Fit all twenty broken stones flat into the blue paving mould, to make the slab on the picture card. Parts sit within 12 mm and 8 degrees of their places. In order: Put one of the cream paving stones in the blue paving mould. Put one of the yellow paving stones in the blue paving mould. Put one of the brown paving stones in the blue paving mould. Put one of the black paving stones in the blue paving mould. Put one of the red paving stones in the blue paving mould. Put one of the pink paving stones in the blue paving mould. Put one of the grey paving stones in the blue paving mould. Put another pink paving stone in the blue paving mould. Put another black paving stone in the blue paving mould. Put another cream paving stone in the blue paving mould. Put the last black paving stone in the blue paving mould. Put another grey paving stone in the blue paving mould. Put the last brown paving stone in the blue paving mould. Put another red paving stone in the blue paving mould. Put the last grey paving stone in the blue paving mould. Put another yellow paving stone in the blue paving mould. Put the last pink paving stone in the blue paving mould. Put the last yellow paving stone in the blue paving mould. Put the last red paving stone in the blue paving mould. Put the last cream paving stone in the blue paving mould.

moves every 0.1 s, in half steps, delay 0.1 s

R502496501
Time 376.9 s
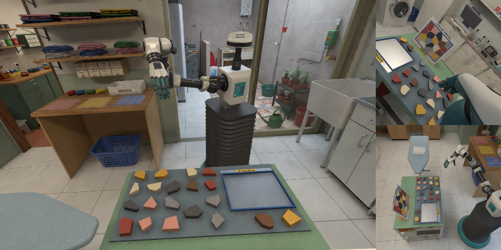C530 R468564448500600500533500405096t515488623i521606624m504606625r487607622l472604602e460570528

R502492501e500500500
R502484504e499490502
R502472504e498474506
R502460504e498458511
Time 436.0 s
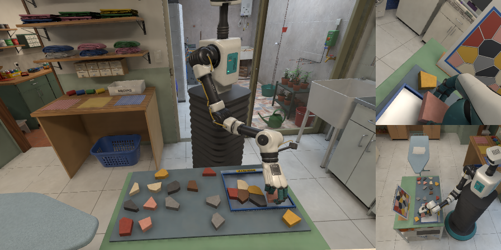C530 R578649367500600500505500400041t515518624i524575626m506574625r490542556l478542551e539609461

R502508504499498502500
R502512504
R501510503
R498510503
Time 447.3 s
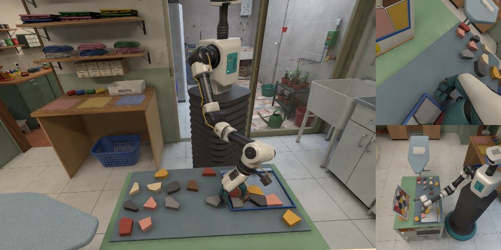C530 R538650366515599503402515484053t515513624i523581626m507581625r490541564l479538558e528604444

R427484488497488515500l500501501
R402492482496486514500r500499501
R387496479496484514500r500499501
R381496477495482511500
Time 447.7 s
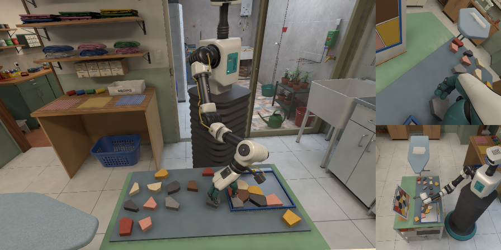C530 R522647362505600501403505475057t515511624i524583625m507582625r490541566l479539560e515605444

R380498479498480506500
R378496478499480502500
R378496478499482502500
R377496477499482502500
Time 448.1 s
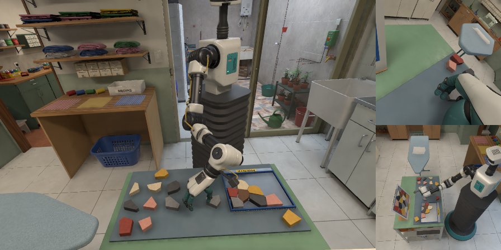C530 R496648357501600500407501462057t515511624i523583625m507582625r490540566l479539560e493602444

R379496476500482500500
R378496475498482499500
R377496477498482499500
R387500479500482500500
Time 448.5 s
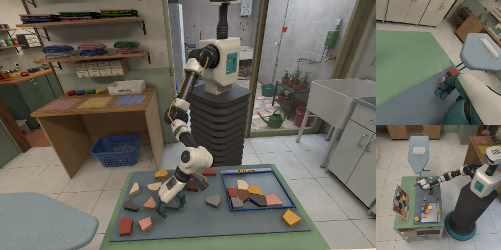C530 R471648351501600500413501451057t515511624i523583625m507582625r490540566l479539560e473592444

R399506482499484502500
R425510487497488501500
R452510493
R478506497499496502500
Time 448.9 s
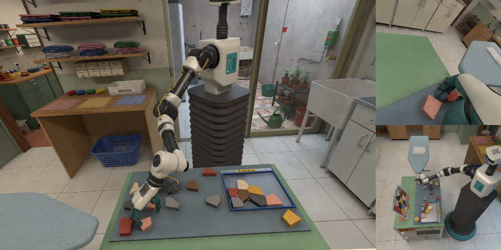C530 R451650348501600500419501442057t515511624i523583625m507582625r490540566l479539560e467586443

hold
hold
hold
hold
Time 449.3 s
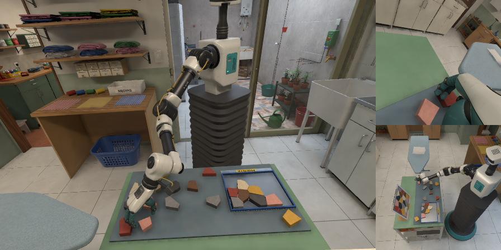C530 R450651347500600500419500441057t515511624i523583625m507582625r490540566l479539560e467586443

R502508501
R503518499
R504522501
R504520501
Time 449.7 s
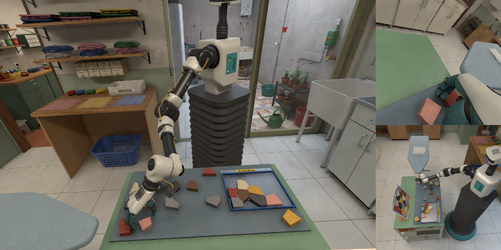C530 R450655347500600500419500441057t515511624i523583625m507582625r490540566l479539560e471588442

R502516501
R502510504t500506500i500494500m500494500
R502504504t500512500i500488500m500488500
R501502503t500512500i500488500m500488500
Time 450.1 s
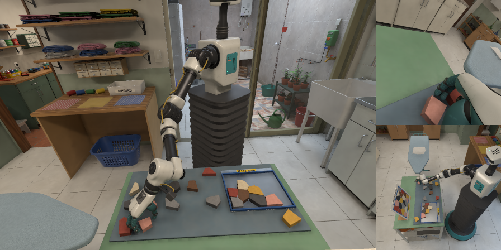C530 R450658347500600500419500441046t515516624i524577626m507577625r490540566l479539560e473590442

Rt500511500i500493500m500493500
Rt500500499i500499500m500499500
Rt500506499i500497499m500498499r500500499l500500499
Rt500511498i499495499m500495498r500500497l500500497
Rt501513498i499494499l501500497
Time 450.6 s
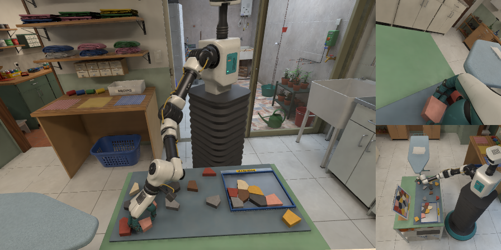C530 R450658347500600500419500441039t515519624i524573625m507573625r490540565l479539559e474590442

R502486504t501514498i499493499m499493499r500500497
R502468504r500500497l501501497
R507452504500496500500m500493498
R522442510500490500500r500500497
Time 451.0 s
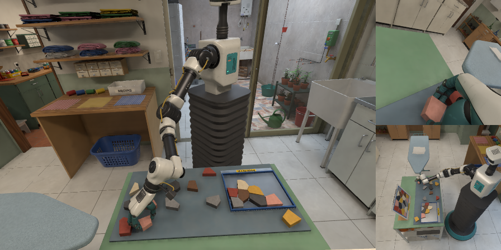C530 R450653347500600500420500440038t515520624i523572626m506572626r490540561l479540555e469588443

R547452519500476500500r500501497l500500498
R577472531500462500500
R601488542500450500500m499493498r500501497l500500498
R617494548501442498500
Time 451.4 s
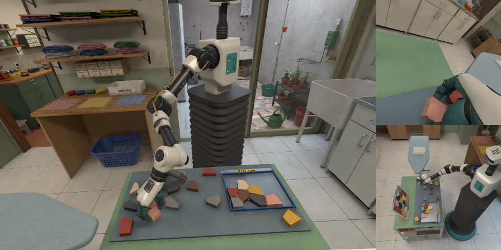C530 R464648353500600500436499423037t516520625i523571626m507572625r490541558l479540553e458582450

R623496549501436498500
R626498551501434498500t500513497r499501499l500501499
R628498550501434498500
R629498551501434498500
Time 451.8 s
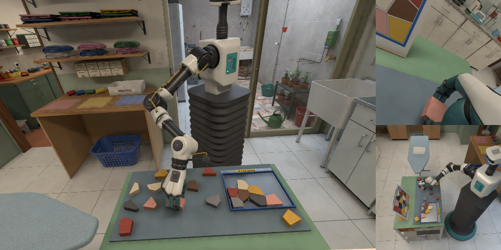C530 R490647363500600500477500403037t515520624i523571626m506572625r490542556l478541552e454583456

R628496550500436500500r500502499l500501499
R627496547498436499500
R629496548499434497500
R629496548501434498500
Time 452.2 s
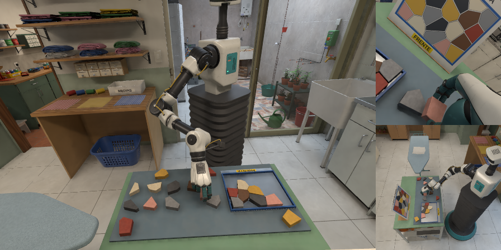C530 R516647373500600500523500403037t515520624i523571626m506572625r490543556l478542551e462594462

R626496549500436500500
R626498549500436500500
R628498550501436498500
R628496550501436498500
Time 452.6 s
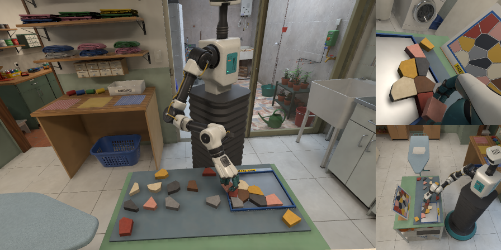C530 R541647383500600500564500423037t515520624i523571626m506572625r490543556l478542551e480607467

R626496549501436498500
R626496549500436500500
R625496550500434500500
R625496550500436500500
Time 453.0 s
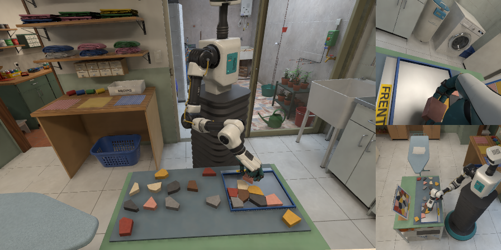C530 R567647394500600500591500460037t515520624i523571626m506572625r490543556l478542551e505615468

R615498546501440498500
R601498539501448498500
R577500531500458500500
R550504523500474500500
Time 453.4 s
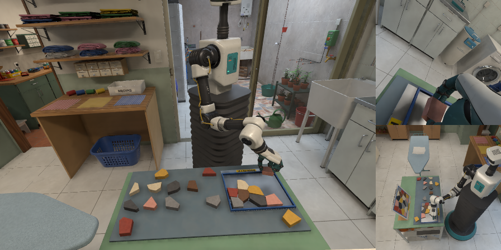C530 R588648402500600500600500496037t515520624i523571626m506572625r490543556l478542551e527614468

R526504515500486500500
hold
hold
hold
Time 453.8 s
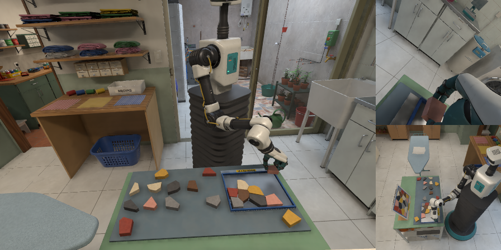C530 R591649403500600500600500503037t515520624i523571626m506572625r490543556l478542551e531613468

hold
R501504503499502497500
R499512504499504497500
R499516504
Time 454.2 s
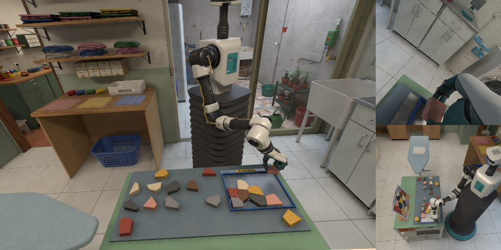C530 R591650403501600500600499501037t515520624i523571626m506572625r490543556l478542551e530614469

R501514503
R501512503
R499510502
R499510502
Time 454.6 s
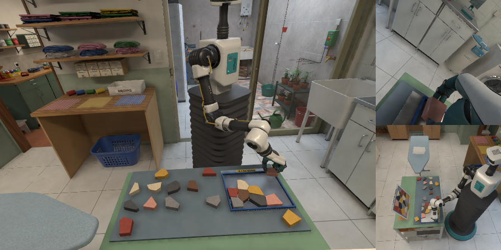C530 R591653404501600500600499501037t515520624i523571626m506572625r490543556l478542551e529614469

R501510503
R502510504
R503508502t500510498i500495499m500495498
R502506501t500503500i500498500m500498500
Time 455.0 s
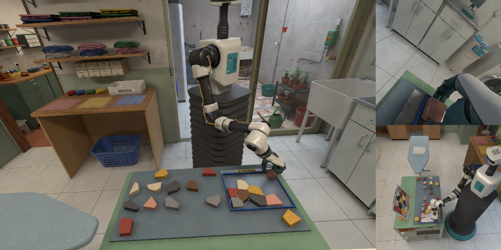C530 R591656404501600500600499501037t515520624i523571626m506572625r490543556l478542551e529614469

R502502501t500499500i500501500m500501500
Rt500497500i500504500m500503500
Rt500496500i500506500m500505500
Rt500495500i500507500m500507500r500498504l500498504
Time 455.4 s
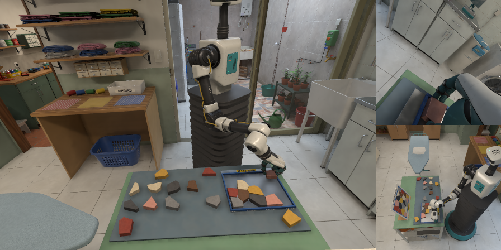C530 R591657404501600500600499501043t515516624i523575626m506575625r490543556l478542551e529614469

Rt500497500r500499503l500499503
Rt500499500i500502500m500502500r500498507l501498506
R501488503r500499504l501500503
R501470503r500500504l500500503
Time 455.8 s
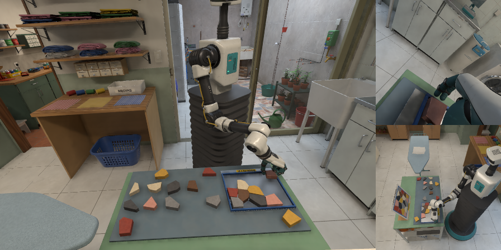C530 R591656404501600500600499501051t515514624i523579626m506580625r490541562l478540556e529614469

R493456500499500502500t500489500i500512500m500511500r500500502l500500502
R478450493499498502500m500512500r500500502
R452462483500494500500r500500502
R422480473500488500500r500500502l501500501
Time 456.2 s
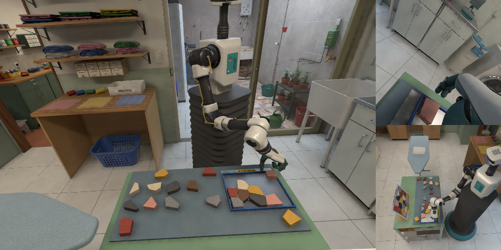C530 R587648402501600500600499502072t515504624i523591626m506591625r490541564l478540558e525614466

R396494466502484501500r500499501
R383498460500482500500r500499501
R375498457500482500500l500499501
R371498456500480500500
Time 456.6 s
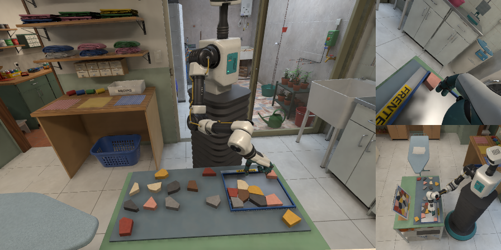C530 R563647393500600500599500515073t515503624i523591626m506591625r490540566l479540559e500609455

R371496456500480500500
R374496456500480500500
R375498457500482500500
R374498456502482501500
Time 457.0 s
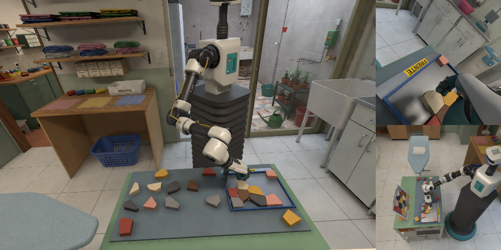C530 R536647384500600499596500529074t515503624i523591626m506591625r490540566l479539560e478595445

R375498457502482501500
R374496456500480500500
R381498459500482500500
R397504464499484502500
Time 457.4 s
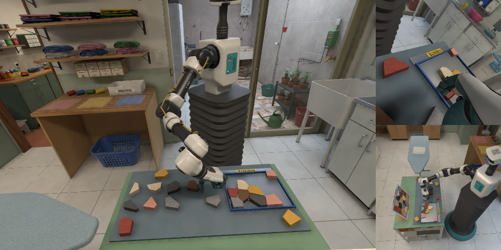C530 R510648375501600500591499541074t515503624i523591626m506591625r490540566l479539560e472584437

R422508473499488502500
R452510486499492502500
R477506495
R492502502501498503500
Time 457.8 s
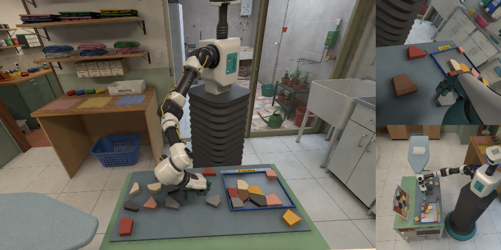C530 R498650370501600500589500546074t515503624i523591626m506591625r490540566l479539560e475583433

hold
hold
hold
B501501496
B503506482
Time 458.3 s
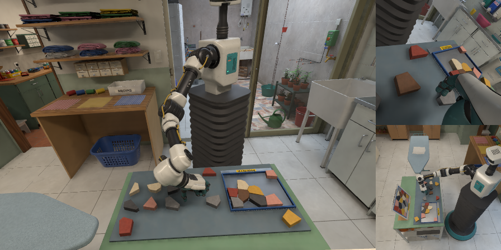C530 R498650370500600500588500547074t515503624i523591626m506591625r490540566l479539560e476583433

B506511464
B509516450
B511518441
R503494502 B511519439
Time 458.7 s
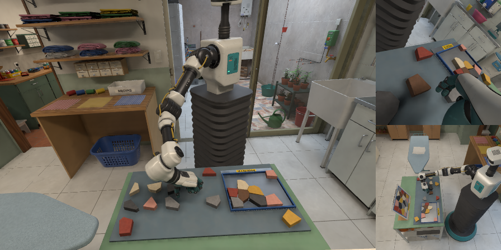C530 R487650378500600500593500536074t515503624i523591626m506591625r490540566l479539560e472583444

B510517445
B508513457
B504507476
hold
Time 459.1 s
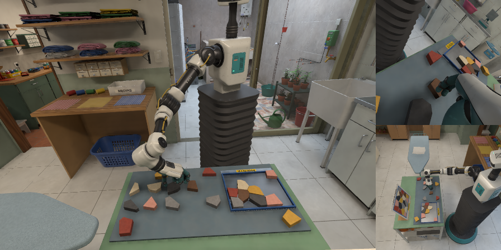C530 R475650389500600500597500522074t515503624i523591626m506591625r490540566l479539560e470583455

hold
hold
hold
hold
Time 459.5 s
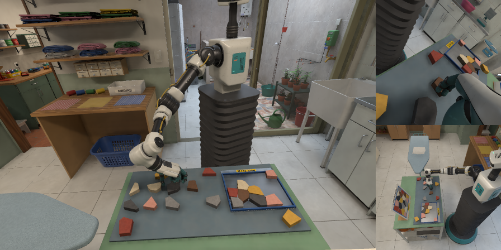C530 R474650389500600500598500522074t515503624i523591626m506591625r490540566l479539560e470583455

hold
hold
hold
R497506505
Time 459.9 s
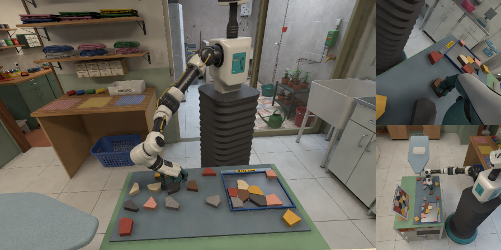C530 R474650389500600500598500522074t515503624i523591626m506591625r490540566l479539560e470583455

R495514508
R496518507
R501518503
R503518502
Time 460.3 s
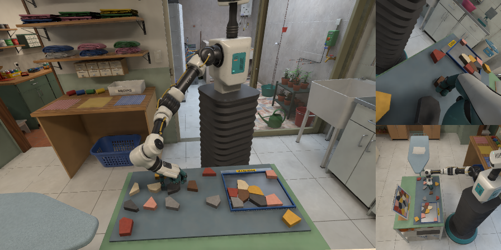C530 R473653390500600500598500522074t515503624i523591626m506591625r490540566l479539560e472584454

R503516502
R503512502
R503506502t500506500i500495500m500494500
R501502503t500512500i500489500m500488500
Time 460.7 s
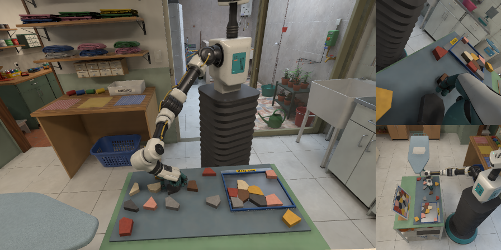C530 R473657389500600500598500522073t515503624i523591626m506591625r490540566l479539560e474585452

R501500503t500512500i500489500m500488500
R502498504t500510500i500489500m500490500
R502498504t500502500i500501500m500500499
Rt500508500i500500499m500499499r500500497l501501498
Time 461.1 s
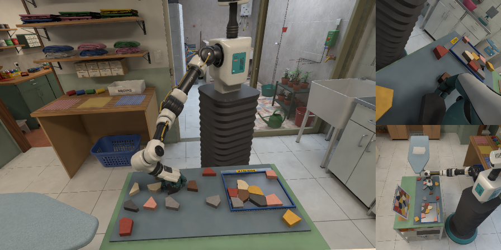C530 R473658390500600500598500522056t515511625i524582626m506581626r490540566l479539560e475585452

Rt501513499i500498500m500497499
Rt501511499i500496500m500495499r500500497l501500497
R502486504t501513499i499493500m500492499r500500497l500500497
R502468504i499492500m500491499r500500497
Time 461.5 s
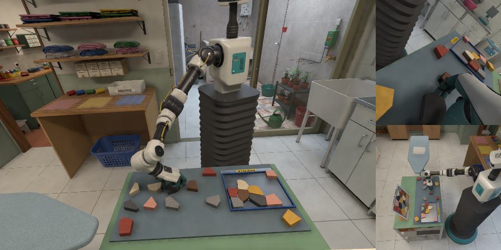C530 R473658389500600500598500522056t515513624i524583626m506583625r490540563l479539557e474585452

R511452502r500500497l500500498
R525442502i500493499m500492499r500500497l500501498
R550452499500502500500
R577472495t501514498i500494499m500493499r500501497l500501498
